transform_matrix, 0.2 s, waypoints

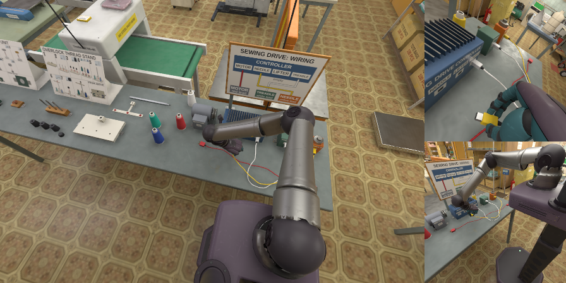R 487 169 77, 17 2 -99, 8 -100 0, 13, tips 14 31 124, 23 57 126, 6 61 124, -10 42 56, -22 42 51. Base. Camera 9 170 952, 49 12 -86, 23 -97 0
matrix: 0.982 0.081 0.171 0.487 0.079 -0.997 0.017 0.169 0.172 -0.003 -0.985 0.077; gripper: 0.013; thumb: 0.014 0.031 0.124; index: 0.023 0.057 0.126; middle: 0.006 0.061 0.124; ring: -0.010 0.042 0.056; little: -0.022 0.042 0.051
base: 0.000 0.000 0.000

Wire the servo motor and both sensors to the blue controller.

matrix: 0.984 -0.007 0.179 0.500 -0.007 -1.000 0.002 0.167 0.179 -0.004 -0.984 0.078; gripper: 0.000; thumb: 0.019 0.055 0.115; index: 0.020 0.041 0.119; middle: 0.005 0.053 0.120; ring: -0.011 0.042 0.057; little: -0.021 0.041 0.051
